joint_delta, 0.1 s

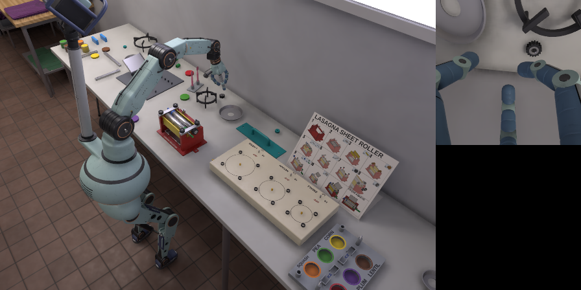R joints -4 41 61 -11 59 -48, 667 8 135, 20 -14 -97, 55 83 0, 43, tips 0 -47 147, 18 10 146, -18 10 147. Torso joints 261. Base. Camera -550 -1164 1250, 51 51 -69, 70 -71 0

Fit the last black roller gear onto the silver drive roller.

R501499501501499499501t500500500i500500500m500500500 B501526500
